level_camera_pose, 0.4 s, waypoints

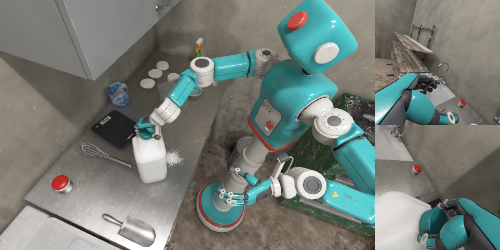R -109 587 407, 0 100 0, -97 0 23, 41, tips 12 6 82, 14 55 83, 2 57 83, -8 55 80, -18 51 72. L 117 415 171, -81 26 53, 55 0 84, 50, tips 10 -1 82, 14 -61 83, 2 -61 83, -8 -61 80, -18 -61 71. Camera 1748, 5 79 61, 100 -7 0
R473647352500600500403500523041t500500500i500500500m500500500r500500500l500500500 L529604293419526553555500584050t500500500i500500500m500500500r500500500l500500500

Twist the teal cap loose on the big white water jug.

R473647352500600501403500475026t496514498i499491499m501495499r500499500 Ll500499499
